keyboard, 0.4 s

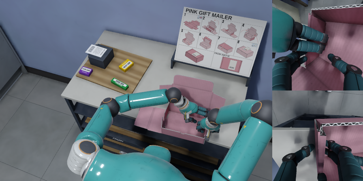R 252 1248 666, -2 97 26, -96 -9 28, 15, tips 0 -17 145, 12 16 146, -12 15 146. L 227 1211 705, 59 80 -10, -79 60 14, 54, tips 0 36 145, 12 -35 147, -12 -36 147. Base. Camera 2129, -6 80 60, 100 8 0

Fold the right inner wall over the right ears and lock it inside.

R> r1 w1 L> r2 x15 middle 0 2 0
